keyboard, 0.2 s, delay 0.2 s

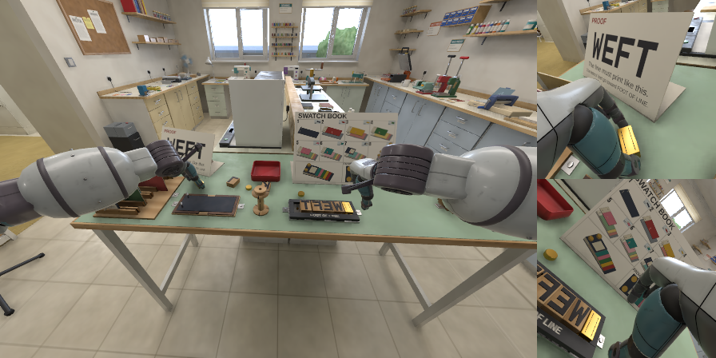R 297 375 444, 28 94 20, 2 -21 98, 49, tips 22 10 153, 21 105 154, 9 54 93. L -301 453 610, 28 93 25, 66 0 -75, 28, tips 21 -24 154, 22 -92 155, 9 -54 93. Camera 476, 0 59 81, 100 0 0

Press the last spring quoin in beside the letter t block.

R> d19 f3 w23 i4 q1 j3 L> d1 r6 e1 x16 thumb 0 -8 -2 index 1 5 -1 middle 0 -1 -1
